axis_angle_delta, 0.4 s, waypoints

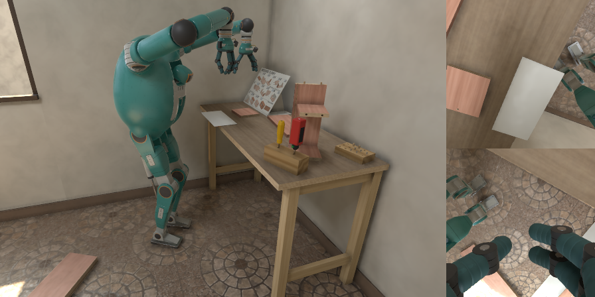R 395 -104 1130, -2 2 -100, 87 -50 -2, 15, tips 0 -17 146, 12 15 147, -12 14 146. L 459 179 1094, -1 0 -100, -64 -77 0, 126, tips 0 78 143, 12 -79 143, -12 -79 143. Base. Camera 647 -1424 1325, -17 90 -41, 98 19 1

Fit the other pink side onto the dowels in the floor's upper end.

right position: 0.0 0.0 0.0; thumb: 0.0 0.0 0.0; index: 0.0 0.1 0.0; middle: 0.0 -0.1 0.0
left position: -0.8 10.2 -11.9; rotation: -0.01 0.11 -0.99 7.3; thumb: 0.0 0.7 -0.4; index: 0.0 -0.6 -0.3; middle: 0.0 -0.6 -0.3
base: 0.0 0.0 0.0
